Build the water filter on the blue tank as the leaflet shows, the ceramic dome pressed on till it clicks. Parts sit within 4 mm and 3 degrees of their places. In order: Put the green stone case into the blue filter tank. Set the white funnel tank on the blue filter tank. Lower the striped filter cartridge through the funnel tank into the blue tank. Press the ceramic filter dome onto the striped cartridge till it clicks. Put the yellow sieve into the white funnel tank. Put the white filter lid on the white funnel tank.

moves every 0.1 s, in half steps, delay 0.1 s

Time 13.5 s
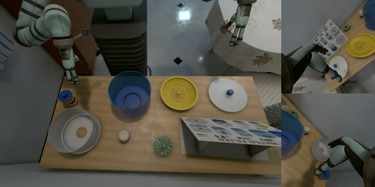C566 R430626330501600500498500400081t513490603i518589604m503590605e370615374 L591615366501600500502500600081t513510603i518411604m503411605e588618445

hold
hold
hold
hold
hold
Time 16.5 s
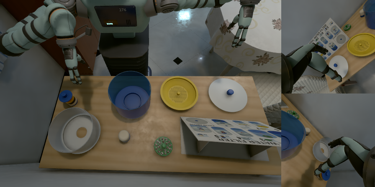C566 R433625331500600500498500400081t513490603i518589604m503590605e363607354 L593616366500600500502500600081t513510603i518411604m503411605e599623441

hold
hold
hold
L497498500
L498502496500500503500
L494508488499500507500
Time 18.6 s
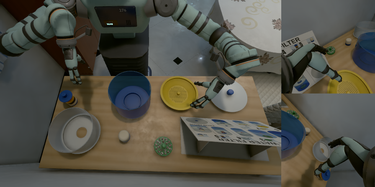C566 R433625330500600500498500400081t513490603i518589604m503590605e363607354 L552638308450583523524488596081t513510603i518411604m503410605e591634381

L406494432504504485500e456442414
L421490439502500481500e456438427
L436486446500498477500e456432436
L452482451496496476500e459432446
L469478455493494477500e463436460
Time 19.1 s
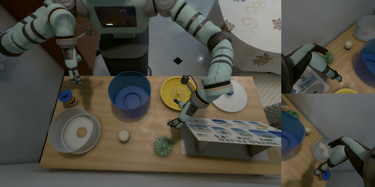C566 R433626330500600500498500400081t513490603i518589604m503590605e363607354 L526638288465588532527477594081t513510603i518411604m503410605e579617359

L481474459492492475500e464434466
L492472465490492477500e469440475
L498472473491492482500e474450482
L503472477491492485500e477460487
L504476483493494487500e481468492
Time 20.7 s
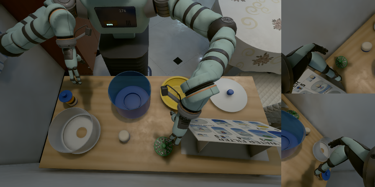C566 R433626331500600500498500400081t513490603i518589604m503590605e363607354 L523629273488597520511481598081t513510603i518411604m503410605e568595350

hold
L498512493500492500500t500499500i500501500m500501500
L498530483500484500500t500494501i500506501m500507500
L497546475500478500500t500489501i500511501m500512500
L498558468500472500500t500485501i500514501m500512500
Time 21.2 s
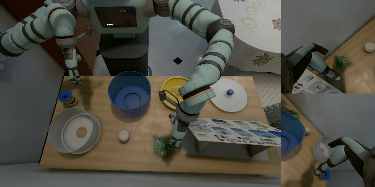C566 R433626331500600500498500400081t513490603i518589604m503590605e363607354 L523634271486597520503481598079t513507604i518415605m503415605e567596349

L497570469498472499500t500487500i500512500m500512500
L497580475498476499500t500489500i500511500m500512500
L499586482498482499500t500488500i500510500m500512500
L500590487499486502500t500488500i500511500m500512500
L500586490499490502500t500495500i500502500m500501500
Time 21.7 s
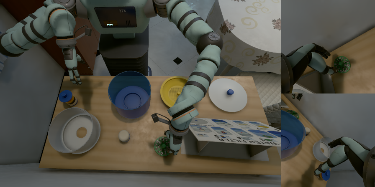C566 R433626331500600500498500400081t513490603i518589604m503590605e363607354 L522656263483597517482480596041t513487605i518434606m503434605e561605345

L498578493498492499500t501485497i500509498m500504499
L497562497498494499500t500498500i500503500m500503500
L500542500t500493498i500507498m500505499
L502520501t501484495i499513497m500508498
Lt500503500i500499500m500501500
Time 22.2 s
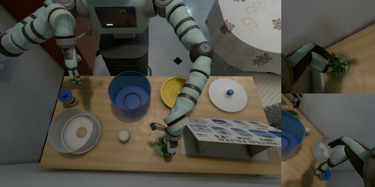C566 R433626330500600500498500400081t513490603i518589604m503590605e363607354 L522674261482597515476480595021t513476603i518444604m504441605e557615344

Lt499508502
Lt499511503
Li500497501
hold
L500500503
L500512503
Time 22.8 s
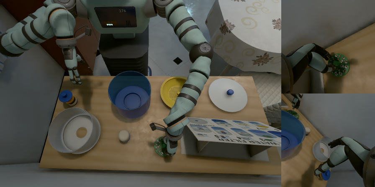C566 R433626331500600500498500400081t513490603i518589604m503590605e363607354 L522674261482597515477481595027t512480604i517441605m503441605e557616344

L497524503t500496500i500503500m500502500
L497532503t500494500i500505500m500504500
L500534503t500494500i500505500m500504500
L500530503t500495500i500505500m500504500
L500526503t500496500i500505500m500504500
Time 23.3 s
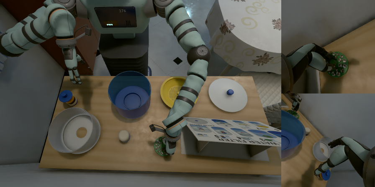C566 R433626331500600500498500400081t513490603i518589604m503590605e363607354 L522681261482597515477481595018t512476605i517445605m504444605e555620344

L500514503t500496500m500504500
Lt500501500i500500499m500504501
Lt500500499m500505500
Lt501494498i500505499m500500499
Lt501486496i500509498m500501498
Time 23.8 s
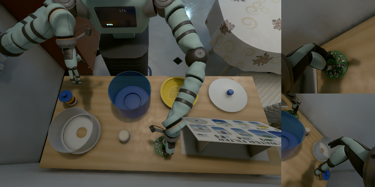C566 R433626331500600500498500400081t513490603i518589604m503590605e363607354 L522685261482597515477481595014t512475605i518447605m503449606e554622344

Lt501487497i500507499m500500499
Lt501487496i500507498m500502499
Lt501487496i499508497m500503499
hold
hold
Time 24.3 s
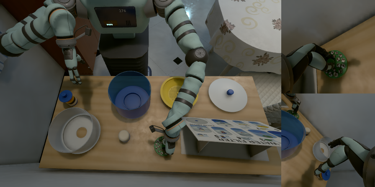C566 R433626331500600500498500400081t513490603i518589604m503590605e363607354 L522685261482597515477481595011t512473604i518449605m503448605e554622344

L500472503
L498446506e508468499
L489426520500504500500t502487496i499510497m500504498
L480412535500510500500t503485495i499511496
L471406546500514500500t503484495i499512496m501505498
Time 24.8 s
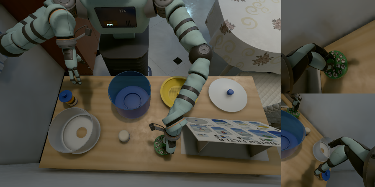C566 R433626330500600500498500400081t513490603i518589604m503590605e363607354 L521676262482597515478481596011t512472604i518449605m503448605e558616344

L467406551500516500500
L465408554502516501500
L465408554502516501500
L462410557502518501500
L460416560502518501500
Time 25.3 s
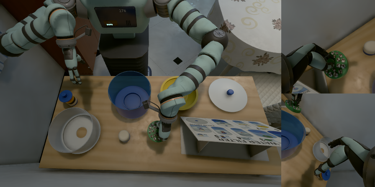C566 R433626331500600500498500400081t513490603i518589604m503590605e363607354 L513652275485597517491482598011t512472604i517448606m504448605e566603348

L457428563500520500500
L455442566501522498500
L450458575503524500500
L444472583502526501500
L439484589502528501500
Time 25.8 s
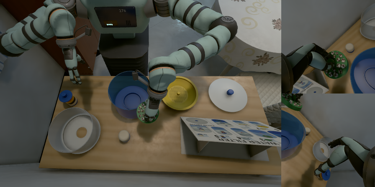C566 R433626331500600500498500400081t513490603i518589604m503590605e363607354 L502636291488597519508482598011t512472604i517448606m504448605e569594351

L440494590502528501500
L445504584502526501500
L451514574503524500500
L461526558503518500500i500513495
L471536543502514501500
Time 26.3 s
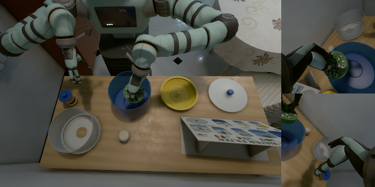C566 R433626331500600500498500400081t513490603i518589604m503590605e363607354 L486636315494597522533481592011t512472604i517448606m504448605e568593351

L479550532502510501500
L487562523500506500500
L492578514
L498592506500502500500
L500598503
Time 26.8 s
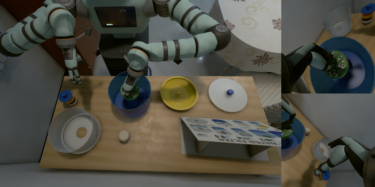C566 R433626331500600500498500400081t513490603i518589604m503590605e363607354 L481653323496597523541481589011t512472604i518449605m504448605e566602348

L500594503
L500572503
L500546503
L500522503
L502506501
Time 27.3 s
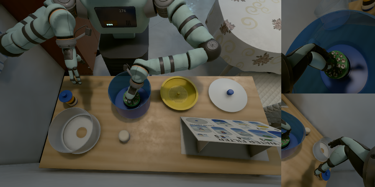C566 R433626330500600500498500400081t513490603i518589604m503590605e363607354 L481675323496597523541480589011t512472604i518449605m504448605e565617348

hold
hold
hold
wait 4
L502504501494500501500
L500514503490500502500
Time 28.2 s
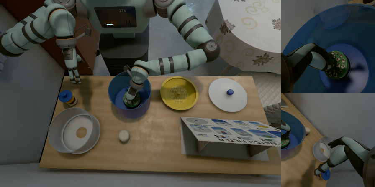C566 R433626331500600500498500400081t513490603i518589604m503590605e363607354 L481676323496597523541481589011t512472604i518449605m504448605e566618348

L500520503
L500520503497500500500
L499516502
L499514502
L500508503
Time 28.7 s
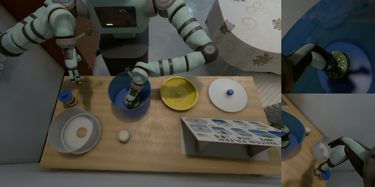C566 R433626331500600500498500400081t513490603i518589604m503590605e363607354 L481682323495598519541485590011t512472604i518449605m504448605e566623350

hold
hold
hold
L499498502t502492498i499507498m500503499
Lt500499500i500500501m500500501
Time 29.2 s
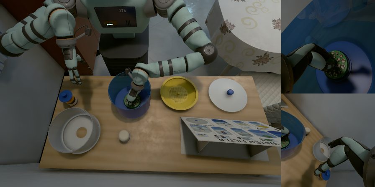C566 R433626331500600500498500400081t513490603i518589604m503590605e363607354 L481684323495598518541485590011t512472605i518449605m504448605e566624350

Lt500501500i500499500m500499500
Lt500501500i500499500m500498500
Lt500502499i500498499m500497499
Lt500502500i500497500m500497500
Lt500506499i500494499m500495500
Lt501504500i500496500m500497500
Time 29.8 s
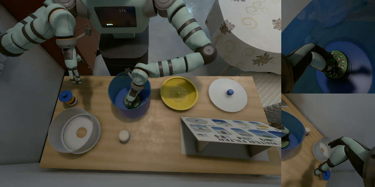C566 R433626331500600500498500400081t513490603i518589604m503590605e363607354 L481684323495598518541485590018t512476605i518445606m504445605e566624350

Lm500498500
hold
R498502493498496499500t500505501i500495501m500494500 L502484501
R494510475496488499500t500511501i500489501m500489500e498550506 L502464501
R487520459493480499500t500511501i500488501m500488500e494578513 L499438502
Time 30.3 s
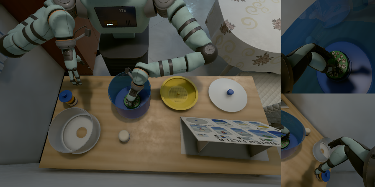C566 R433626330500600500499500400081t513491604i518588605m503588605e363609354 L481683323495598519541485590025t513479604i518442605m504442605e566623350

R480530445490472500500t500512500i500489500m500488500e497610523 L499416502
R469534439488466498500t500511500i500489500m500488500 L499402502
R462536442487466497500t500511500i500489500m500488500 L500396503
R456538449487466497500t500512500i500489500m500488500 L506404502
R451538456487466497500t500511500i500489500m500489500 L516418503
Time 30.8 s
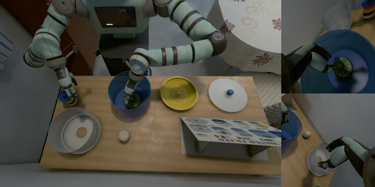C566 R425635313504600491529491405044t513510605i518567606m503567605e364638362 L481658323495598518541486590025t513479604i518442605m504442605e567608349

R446538459487466497500t500509500i500494500m500495500 L526430503
R442538464487466497500t500503500i500496500m500496500e518564545 L536442500
R437538470487464494500t500499500i500498500m500499500e514550540 L551452500
R432538476488464493500t500504499i500495499m500497499e506534533 L568460501
R433536485491468495500t500502500i500500499m500499500e500522526 L581468501
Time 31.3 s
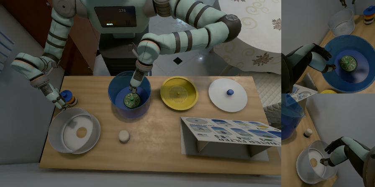C566 R409647302514598483557478421027t513519605i518558606m504559605e368658375 L492642323495598518541486590025t513479604i518442605m504442605e574596355

R438532491491472495500i500501500e498512519 L594474501
R454530496494480498500e500510513 L601478502
R477530500497490500500 L602480500
R493526502 L602482500
R500512503 L602482500
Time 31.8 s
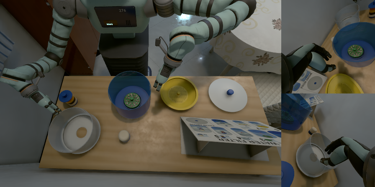C566 R397657300521596481570472434025t513521605i518558605m504558605e368663380 L518636322494598518541486590025t513479604i518442605m504442605e590592375

L598482502
L596482502
L580484503
L557488502
L534492502
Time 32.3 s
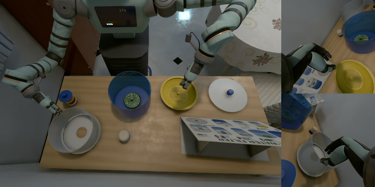C566 R397658300520596481570473434025t513521605i518558605m504558605e369664381 L543632322494598518541486590025t513479604i518442605m504442605e597587395

L514494501
hold
L499498502
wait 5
R497496503
R497494503
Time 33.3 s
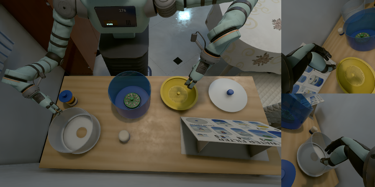C566 R397658300520596481570473434025t513521605i518558605m504558605e369664381 L546631322495598518541485590025t513479604i518442605m504442605e597586397

hold
hold
hold
R502514501498500499500
R502532501
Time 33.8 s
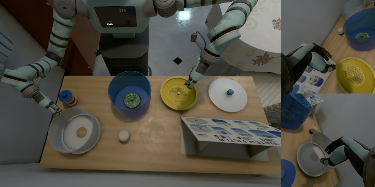C566 R397658300520596481570473434025t513521605i518558605m504558605e369663381 L546631322495598518541485590025t513479604i518442605m504442605e597586397

R500546503
R500554503e527528517
R500558503e532528515
R499556502t500503500i500497500m500497500 L500496503
R499546502t500506500i500494500m500495500
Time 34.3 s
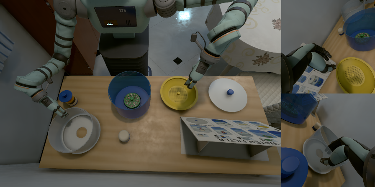C566 R397672300521596481570472434025t513521605i518558605m504558605e375670385 L546631322495598518541485590025t513479604i518442605m504442605e597586397

R500532503m500495500
R499516502t500505500i500494500m500495500
Rt500505500i500499500m500495500
Rt500505500m500495500
Rt500505500m500494500
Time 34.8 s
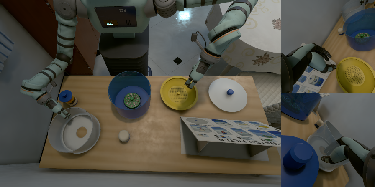C566 R397679300520596481570472434010t513529605i518552606m504550606e377673388 L546631322495598518541485590025t513479604i518442605m504442605e597586397

Rt500505500m500494500
Rt500506500m500494500
Rt500507497i500494498m500498498
Rt502519491i499485495m500495496
Rt504529483i499480491m501491494
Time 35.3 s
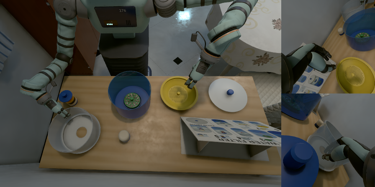C566 R397679300520596481570472434001t513533605i518549605m503544605e377673388 L546631322495598518541485590025t513479604i518442605m504442605e597586397

Rt504531481m501490493
Ri500484493m501489494
Rt504530483
hold
R500496503t504530482i500485492m498488493
